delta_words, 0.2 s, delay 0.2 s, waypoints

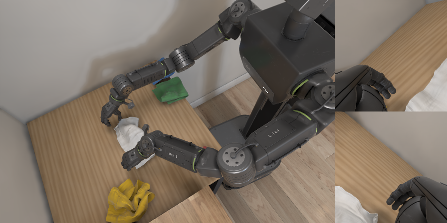R -322 907 463, 1 99 -10, -87 -4 -49, 36, tips 12 15 104, 17 64 105, 4 64 105, -10 64 102, -23 66 92. L -221 908 285, -6 99 9, 94 3 35, 35, tips 12 -16 105, 17 -63 105, 4 -63 106, -11 -63 102, -23 -65 92. Base. Camera 1802, -8 87 48, 100 9 0

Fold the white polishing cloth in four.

R right 25 away 10 tipaway 0 open 14t500490500i500509500m500509500r500509500l500509500 L right 25 away 20 tipnear 2 ccw 3 open 13t500509500i500491500m500492500r500491500l500491500 B500500500
